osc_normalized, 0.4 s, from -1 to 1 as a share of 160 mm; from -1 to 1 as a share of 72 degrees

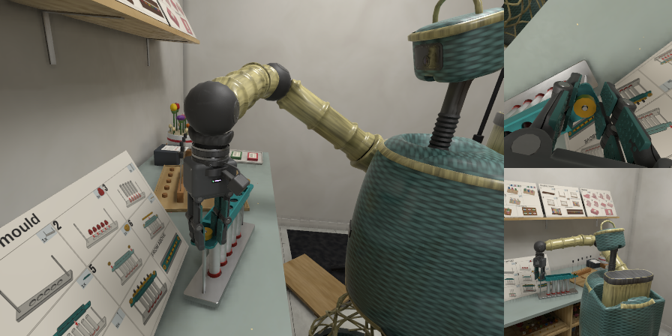R 482 350 176, 0 1 -100, 64 77 1, 30. Base. Camera 282 745 474, 28 -89 -35, -94 -33 8

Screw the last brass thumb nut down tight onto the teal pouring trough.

[0.064, 0.030, 0.003, 0.000, 0.007, -0.631, 0.58, 0.000, 0.000, 0.000]
